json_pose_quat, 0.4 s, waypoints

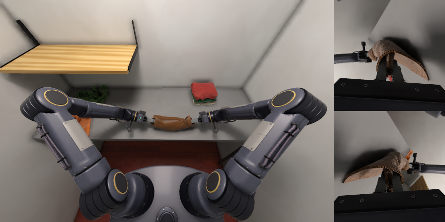R 434 -141 858, 1 92 -40, -60 33 73, 11. L 438 72 859, 0 -92 -40, 61 32 -72, 11. Base. Head 0 52. Camera 48 0 1469, 61 0 -79, 0 -100 0
{"right": {"position": [0.434, -0.141, 0.858], "rotation": [0.179, -0.263, 0.795, 0.517], "gripper": 0.011}, "left": {"position": [0.438, 0.072, 0.859], "rotation": [0.175, 0.272, 0.792, -0.518], "gripper": 0.011}, "base": [0.000, 0.000, 0.000], "head": [0.000, 0.908]}

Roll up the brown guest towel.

{"right": {"position": [0.439, -0.142, 0.858], "rotation": [-0.013, 0.028, 0.840, 0.541], "gripper": 0.007}, "left": {"position": [0.442, 0.073, 0.859], "rotation": [-0.016, -0.019, 0.841, -0.540], "gripper": 0.006}, "head": [0.002, 0.906]}
